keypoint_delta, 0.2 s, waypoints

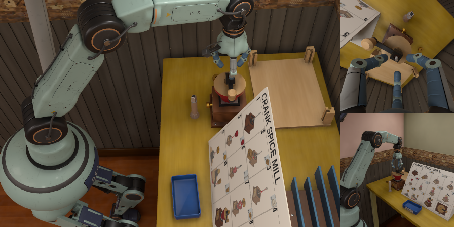R 111 901 813, -1 100 1, 0 -1 100, 48, tips 0 -32 146, 27 16 146, -28 16 146. Base. Camera 1925, -7 81 58, 100 8 0

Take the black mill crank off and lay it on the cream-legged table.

R501523498499500495500501504t500500500i500500500m499500500
